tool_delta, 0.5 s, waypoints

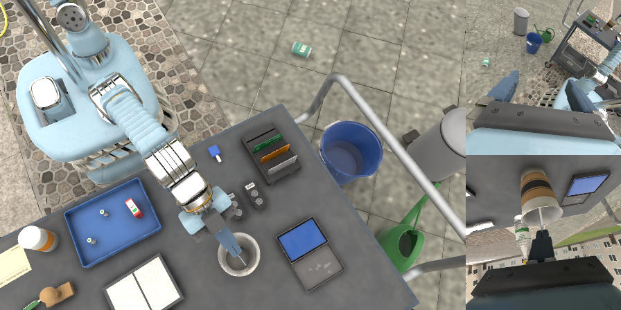R 9 681 77, 50 66 -57, 79 -7 61, 0. L -347 690 1206, 63 53 -56, -56 -18 -81, 94. Camera 1640, 1 93 38, 100 -1 0

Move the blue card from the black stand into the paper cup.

R529497536500512500515 L500500500500500500500
